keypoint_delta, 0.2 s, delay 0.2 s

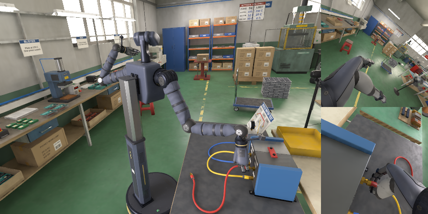R 440 736 812, 33 90 29, -37 40 -84, 12, tips 15 33 124, 23 59 125, 7 61 125, -10 43 56, -22 41 51. L -221 155 1771, 94 31 17, 20 -4 -98, 96, tips 15 12 123, 21 -106 124, 4 -106 125, -13 -107 122, -28 -104 102. Base. Camera 867, -2 38 92, 100 6 0

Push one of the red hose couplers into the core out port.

R505500498496504489505494510t508530487i498484494m499486494r500500500l500500500 L501500500 B500500500
